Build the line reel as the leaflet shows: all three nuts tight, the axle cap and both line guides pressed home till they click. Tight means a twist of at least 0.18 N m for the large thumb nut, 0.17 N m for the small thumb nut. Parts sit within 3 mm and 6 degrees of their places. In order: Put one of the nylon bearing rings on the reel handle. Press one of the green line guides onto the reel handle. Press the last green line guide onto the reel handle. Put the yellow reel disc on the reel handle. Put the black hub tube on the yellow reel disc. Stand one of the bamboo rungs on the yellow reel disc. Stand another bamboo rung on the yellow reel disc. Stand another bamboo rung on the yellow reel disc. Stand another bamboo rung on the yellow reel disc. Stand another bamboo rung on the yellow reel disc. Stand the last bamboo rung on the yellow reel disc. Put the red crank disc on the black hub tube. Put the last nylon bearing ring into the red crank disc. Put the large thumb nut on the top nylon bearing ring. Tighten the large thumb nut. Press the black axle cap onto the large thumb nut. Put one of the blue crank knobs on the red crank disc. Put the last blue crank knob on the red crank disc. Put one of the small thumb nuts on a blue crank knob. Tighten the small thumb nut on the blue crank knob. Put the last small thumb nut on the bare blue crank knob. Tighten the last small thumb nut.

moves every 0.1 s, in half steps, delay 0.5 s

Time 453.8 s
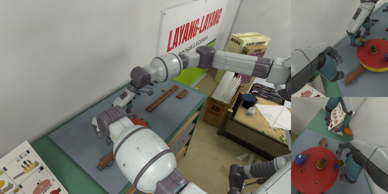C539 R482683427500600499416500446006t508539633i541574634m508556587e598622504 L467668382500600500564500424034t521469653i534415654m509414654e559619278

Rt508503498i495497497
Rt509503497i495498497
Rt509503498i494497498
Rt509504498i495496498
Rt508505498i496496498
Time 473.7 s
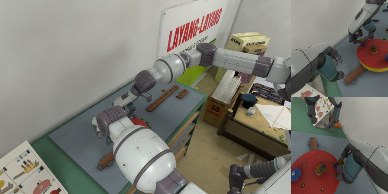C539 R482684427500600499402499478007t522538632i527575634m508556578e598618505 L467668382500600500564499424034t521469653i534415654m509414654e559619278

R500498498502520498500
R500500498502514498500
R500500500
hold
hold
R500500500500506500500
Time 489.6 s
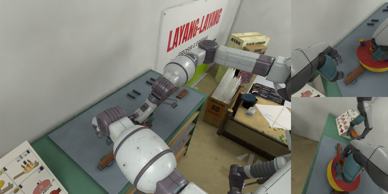C539 R508682406500600500416500446008t525537633i527576634m509555580e601615510 L467668382500600500564500424034t521469653i534415654m509414654e559619278

Rt499507499i500493499
Rt505508499i496492498m500500502
Rt506509499i495492498
Rt506505499i496495498
Rt507504499
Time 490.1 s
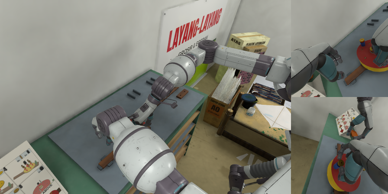C539 R508682406500600500416500446009t512537633i539577634m509555585e601616510 L467668382500600500564500424034t521469653i534415654m509414654e559619278

Rt508504498i496496497
Rt508504497i495497497
Rt509504497i494497497m500500501
Rt509504497i494496497
Rt509505497i495496497
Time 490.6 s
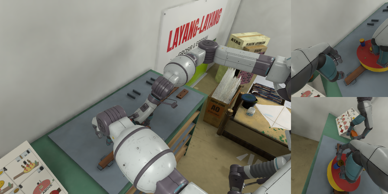C539 R508682406500600500416500446000t511543633i538571635m509555587e601615510 L467668382500600500564500424034t521469653i534415654m509414654e559619278

Rt508506497i496495497
hold
Rt502499500i498502500
Rt501497500i499505500
Rt500497499i501505500
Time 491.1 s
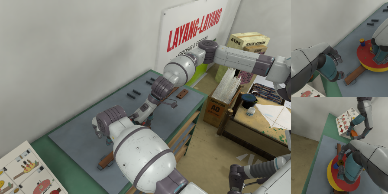C539 R508682406500600500416500446006t518539633i532574635m508555588e601616510 L467668382500600500564499424034t521469653i534415654m509414654e559619278

Rt495499499i505502500
Rt489501500i510498500
Rt487504500i513495500
Rt490505500i509494500
Rt496506500i503494500
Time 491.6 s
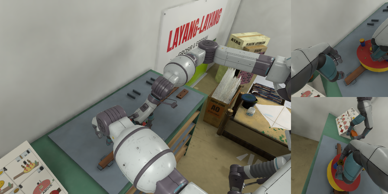C539 R508682406500600500416500446010t524536633i527578634m508555588e601616510 L467668382500600500564499424034t521469653i534415654m509414654e559619278

Rt502508499i497492498
Rt506509498i495491497
Rt507506499i496494498
Ri496496498
Rt507504499
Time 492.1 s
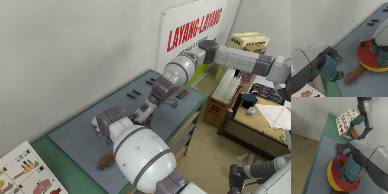C539 R508682406500600500416500446007t511538632i540576635m508555588e601616510 L467668382500600500564500424034t521469653i534415654m509414654e559619278

Rt507503498i495497497
Rt509503497i495497497
Rt509504497i494497497
Rt509505497i494496497
Rt508506498
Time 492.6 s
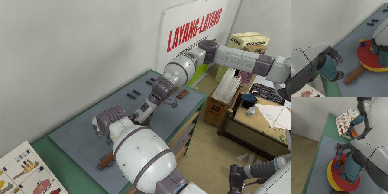C539 R508682406500600500416500446000t512542633i538571634m508555588e601615510 L467668382500600500564500424034t521469653i534415654m509414654e559619278

Rt507506498i497495498
Rt503499500i498501500
Rt502498499i499504500
Rt501498499i500505500
Rt498498499i504503500
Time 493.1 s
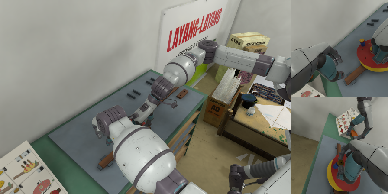C539 R508682406500600500416500446006t519538633i531575634m508555588e601616510 L467668382500600500564499424034t521469653i534415654m509414654e559619278

Rt492500500i509500500
Rt487503500i512496500
Rt487505500i510495500
Rt493506500i505494500
Rt500507499i499493498
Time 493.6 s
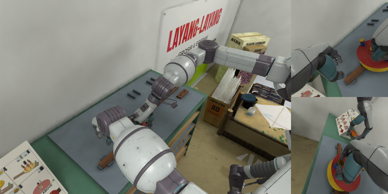C539 R508682406500600500416500446011t524535633i527579635m508555588e601616510 L467668382500600500564499424034t521469653i534415654m509414654e559619278

Rt505508499i495491498
Rt507506499i495493498
hold
Rt507504499i497496498
Rt507504498i496497497
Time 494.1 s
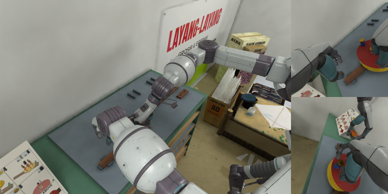C539 R508682406500600500416500446006t509539633i541575635m508555588e601616510 L467668382500600500564500424034t521469653i534415654m509414654e559619278

Rt508504498i495497497
Rt509504497i494497497
Rt509504497i494496497
Rt509505497i495496497
Rt508506497i496495497
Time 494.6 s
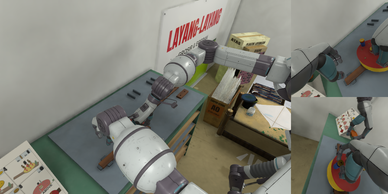C539 R508682406500600500416500446001t513542633i538571635m508555588e601615510 L467668382500600500564500424034t521469653i534415654m509414654e559619278

Rt504499500i497501500
Rt503498499i499503500
Rt502497499i500505500
Rt499498499i502504500
Rt493500500i506501500
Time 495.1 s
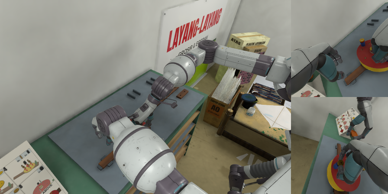C539 R508682406500600500416500446007t520538633i530575634m508555588e601616510 L467668382500600500564499424034t521469653i534415654m509414654e559619278

Rt488502500i511497500
Rt486504501i512494500
Rt491505500i508494500
Rt498507500i502493499
Rt504508499i497492498
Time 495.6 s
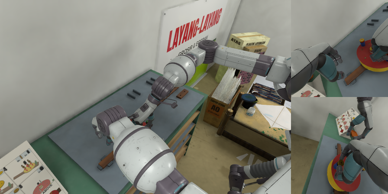C539 R508682406500600500416500446013t525535632i527580634m509555588e601616510 L467668382500600500564500424034t521469653i534415654m509414654e559619278

Rt506509498i495492497
Rt506505499i496495498
Rt506504498i496496498
Rt507503498i495497498
Rt508503498i495497498
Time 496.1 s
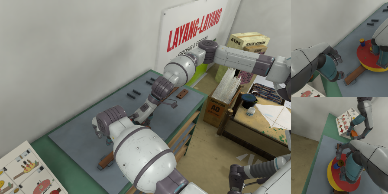C539 R508682406500600500416500446004t510540633i541573634m509555588e601616510 L467668382500600500564500424034t521469653i534415654m509414654e559619278

Rt509504498i495497498
Rt509504497i495497497
Rt509505497i495496497
Rt508506497i495495497
Rt507506497
